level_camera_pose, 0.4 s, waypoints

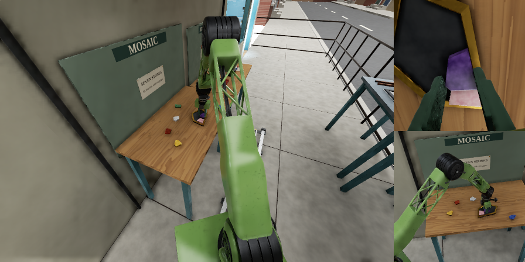R 44 721 920, 0 100 0, 96 0 -27, 37. Base. Head -14 44. Camera 1610, 0 70 72, 100 0 0
R511680480500600500596500473037 B500500500 E500500

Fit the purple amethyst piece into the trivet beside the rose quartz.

R511681480500600500596500473032
